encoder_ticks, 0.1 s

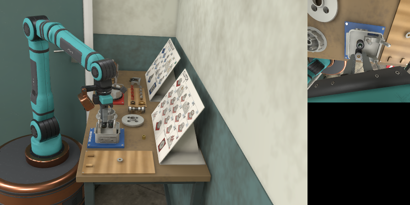R joints 58 -3 103 0 79 110, 366 -479 95, 0 0 -100, 21 -98 0, 21. Camera 265 -1710 776, 23 87 -44, 97 -22 7
2703,2019,3225,2051,2947,3302,21

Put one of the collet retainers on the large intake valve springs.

2703,2019,3230,2051,2942,3302,0
